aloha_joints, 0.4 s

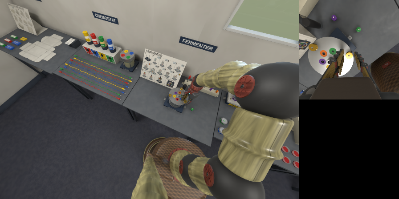R joints -11 4 37 105 -1 35 55, 484 85 953, -1 -1 -100, -69 -72 1, 37. Torso joints 252. Base. Camera 33 217 1722, 40 17 -90, 40 -92 0
[-0.188, 0.061, 0.645, 1.830, -0.010, 0.608, 0.957, 0.28, 0.252, 0.000, 0.000, 0.000]

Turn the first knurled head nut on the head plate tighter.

[-0.209, 0.079, 0.599, 1.775, -0.012, 0.692, 0.848, 0.28, 0.252, 0.000, 0.000, 0.000]
